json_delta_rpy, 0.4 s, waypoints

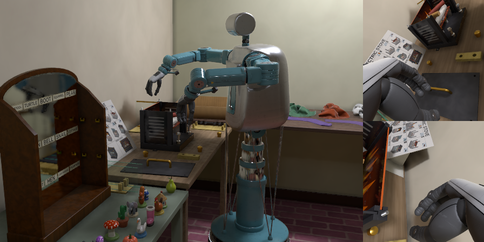R 543 -313 258, 12 -11 -99, 85 52 5, 18, tips 15 30 124, 24 63 125, 7 63 125. L 421 441 253, 0 0 -100, -50 87 0, 34, tips 15 -22 124, 24 -71 125, 6 -71 125. Base. Camera 601 2173 644, -9 -97 -22, -100 9 0

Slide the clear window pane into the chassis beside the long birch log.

{"right": {"position": {"x": -9.9, "y": -104.8, "z": -20.0}, "rotation": {"roll": 0.5, "pitch": 0.8, "yaw": 29.1}, "thumb": {"thumb_x": 0.1, "thumb_y": 0.4, "thumb_z": 0.0}, "index": {"index_x": 0.0, "index_y": 0.1, "index_z": 0.0}, "middle": {"middle_x": 0.0, "middle_y": -0.7, "middle_z": -0.2}}, "left": {"position": {"x": 0.2, "y": 0.1, "z": 0.0}, "grip": 0.35, "thumb": {"thumb_x": -0.4, "thumb_y": -0.4, "thumb_z": 0.1}, "index": {"index_x": 0.5, "index_y": 0.0, "index_z": 0.0}, "middle": {"middle_x": 0.0, "middle_y": 0.0, "middle_z": 0.3}}, "base": {"forward": 0.0, "left": 0.1, "turn_left": 0.0}}
